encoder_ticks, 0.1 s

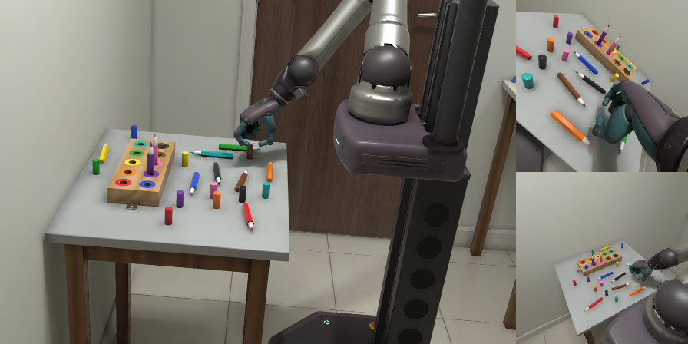R joints 95 56 51 135 20 -4 -95, 344 -134 61, 1 8 -100, 97 24 3, 11, tips 18 28 106, 17 66 108, 7 43 74, -10 40 66, -21 39 60. Torso joints 701. Base. Camera 344 1515 790, -1 -90 -44, -100 -3 8
3133,2683,2624,3581,2275,2001,964,11,18,28,106,17,66,108,7,43,74,-10,40,66,-21,39,60,701,0,0,2048

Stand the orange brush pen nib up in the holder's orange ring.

3240,2762,2552,3543,2281,2095,985,12,18,28,106,17,66,108,7,43,74,-10,40,66,-21,39,60,701,0,0,2048
